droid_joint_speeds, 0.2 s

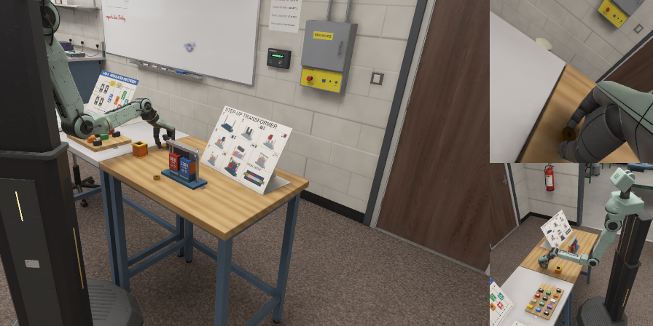R joints 30 10 89 -11 -63 19, 568 -296 900, 0 0 -100, 69 -73 0, 13, tips 19 33 149, 21 77 151, 8 52 90, -14 48 80. Torso joints 796. Base. Camera -1127 -687 1569, 92 -2 -40, 1 -100 7

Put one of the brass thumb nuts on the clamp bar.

[0.00, 0.00, 0.00, 0.00, 0.00, 0.00, 1.00, 0.007, 0.066, -0.014, 0.009, -0.061, -0.019, 0.000, -0.005, -0.021, 0.000, 0.000, -0.021, 0.000, 0.000, 0.000, 0.00]
